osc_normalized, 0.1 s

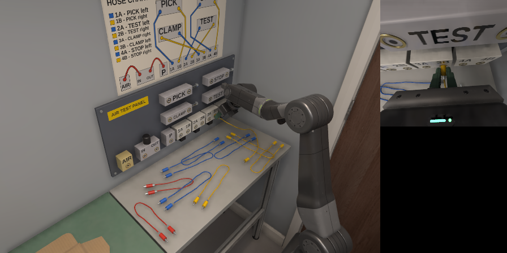R 700 -214 124, 61 0 -79, 1 -100 0, 13. Base. Camera 33 640 804, 58 -58 -57, -70 -71 0

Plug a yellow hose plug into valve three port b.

[0.000, 0.000, 0.000, 0.000, 0.000, 0.000, 0.48, 0.000, 0.000, 0.000]
